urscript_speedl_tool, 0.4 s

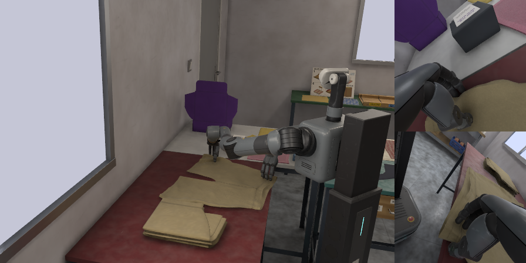R 421 893 1949, -2 100 -1, -46 -2 -89, 38, tips 17 20 124, 26 75 125, 6 74 125, -15 73 121. L 133 894 2187, 0 100 0, -8 0 -100, 41, tips 16 -17 124, 26 -74 125, 6 -74 125, -15 -74 121. Base. Camera 911, 1 32 95, 100 -3 0

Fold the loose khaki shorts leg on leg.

speedl(in_tool([0.000, 0.000, 0.000, 0.00, 0.00, 0.00]), a=5) # right
rq_move(255) # right
set_thumb([0.007, 0.078, -0.024]) # right
set_index([-0.004, -0.046, -0.012]) # right
set_middle([0.000, -0.027, -0.008]) # right
set_ring([0.000, -0.012, 0.000]) # right
speedl(in_tool([0.000, 0.000, 0.000, 0.00, 0.00, 0.00]), a=5) # left
rq_move(170) # left
set_thumb([0.000, 0.000, 0.000]) # left
set_index([0.000, 0.003, 0.000]) # left
set_middle([0.000, 0.006, 0.000]) # left
set_ring([0.000, 0.009, 0.000]) # left
set_base([0.000, 0.000, 0.000])
